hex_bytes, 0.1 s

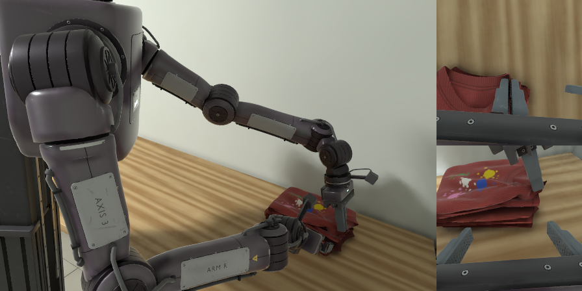R 301 505 700, 55 50 67, 77 0 -63, 110. L 407 493 741, 26 94 -21, -63 0 -78, 3. Base. Camera 581, 4 37 93, 99 -12 0

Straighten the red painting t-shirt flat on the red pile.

800800800800800800007801808817800800800FFF800800800
